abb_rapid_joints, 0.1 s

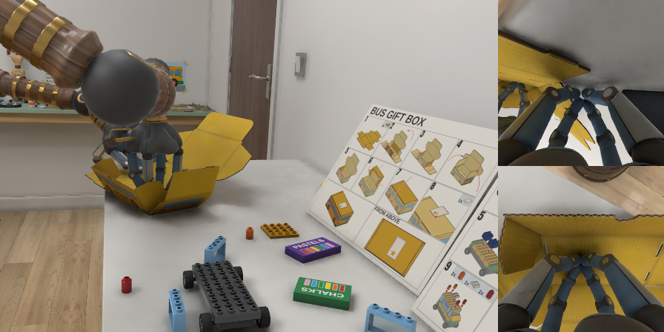R joints 38 59 -96 104 57 -92 15, 612 -73 21, 3 0 -100, 61 79 2, 6, tips 0 -13 179, 12 0 179, 0 13 179, -13 0 179. L joints 74 56 -109 102 81 -31 -69, 699 174 31, 48 -67 -57, 18 71 -68, 2, tips 0 15 180, 15 0 179, -2 -7 175, -16 1 180. Torso joints 323. Base. Camera 190 -1131 371, 53 82 -23, 84 -53 6
T_ROB_R: MoveAbsJ [37.6,59.4,-95.6,103.9,57.4,-91.6,14.6], vmax, fine, tool0;
T_ROB_R: g_MoveTo 6.2;
T_ROB_R: Set_thumb [0.0,-13.0,178.9];
T_ROB_R: Set_index [12.4,-0.5,178.9];
T_ROB_R: Set_middle [0.1,12.9,178.9];
T_ROB_R: Set_ring [-13.1,-0.1,179.2];
T_ROB_L: MoveAbsJ [73.6,56.3,-109.1,102.2,80.5,-30.8,-68.8], vmax, fine, tool0;
T_ROB_L: g_MoveTo 2.1;
T_ROB_L: Set_thumb [0.0,15.0,179.6];
T_ROB_L: Set_index [15.1,0.0,179.2];
T_ROB_L: Set_middle [-1.8,-6.7,175.1];
T_ROB_L: Set_ring [-15.9,0.8,179.7];
Set_torso [322.7];
Set_base [0.0,0.0,0.0];

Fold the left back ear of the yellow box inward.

T_ROB_R: MoveAbsJ [37.8,58.9,-96.3,103.6,56.4,-90.6,14.5], vmax, fine, tool0;
T_ROB_R: g_MoveTo 8.4;
T_ROB_R: Set_thumb [0.0,-15.9,180.9];
T_ROB_R: Set_index [14.0,0.1,179.9];
T_ROB_R: Set_middle [0.7,12.4,178.1];
T_ROB_R: Set_ring [-12.9,0.0,178.2];
T_ROB_L: MoveAbsJ [74.0,55.7,-107.5,105.1,80.2,-36.6,-55.2], vmax, fine, tool0;
T_ROB_L: g_MoveTo 11.7;
T_ROB_L: Set_thumb [0.0,15.6,178.9];
T_ROB_L: Set_index [14.7,-0.2,179.4];
T_ROB_L: Set_middle [0.4,-16.7,179.4];
T_ROB_L: Set_ring [-14.7,-0.2,179.1];
Set_torso [320.4];
Set_base [0.0,0.1,0.0];
